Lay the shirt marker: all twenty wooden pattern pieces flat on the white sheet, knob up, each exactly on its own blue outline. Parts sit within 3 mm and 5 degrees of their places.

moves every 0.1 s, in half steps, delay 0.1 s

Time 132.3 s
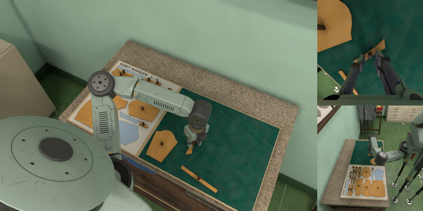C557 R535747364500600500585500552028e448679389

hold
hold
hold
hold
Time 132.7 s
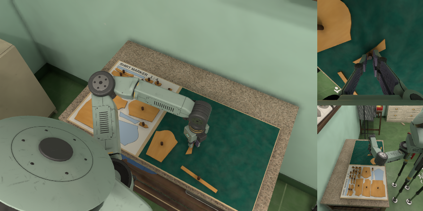C557 R535748364500600500585500553012e449679389

hold
R500498500
R500490500
R500482500
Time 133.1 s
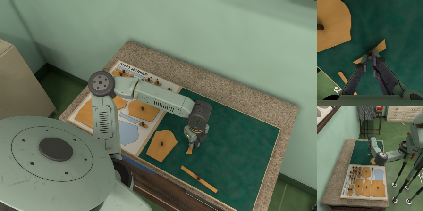C557 R535747364500600500585500552011e449679389

R498470501
R495460503500504500500
R479458508500514500500
R460464518500526500500
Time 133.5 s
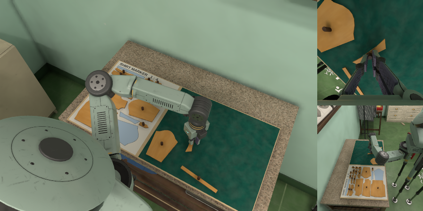C557 R534740364500600500586500550011e447676388

R433476531500544500500e426528490
R409490541499558503500e406548487
R400498546499564503500
R395500546501568502500
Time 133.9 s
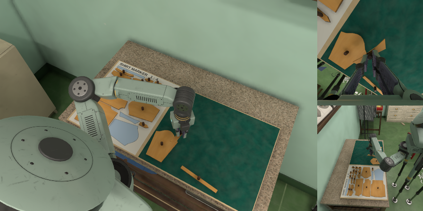C557 R518736372500600500599500517011e432681385

R394500547501570502500e396532449
R390502549501572502500e401516436
R393502549501570502500e408504428
R395500549501570502500e419496424
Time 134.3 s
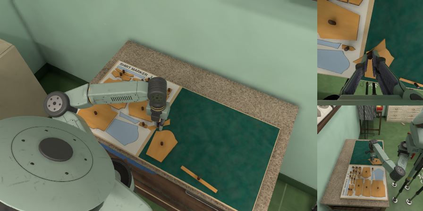C557 R495736382501600500594499465011e409690375

R395500549501570502500e429500426
R395502546501570502500e438498426
R401508543501566502500e451500433
R409512541501560502500e461494439
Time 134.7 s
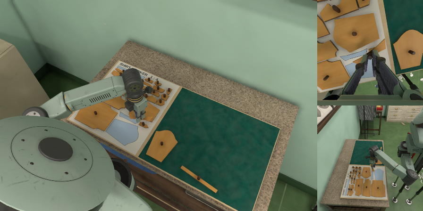C557 R473736393501600500564500423011e393690359

R435514531500544500500e478496460
R460514518501526502500
R484512508501512502500
R495508503
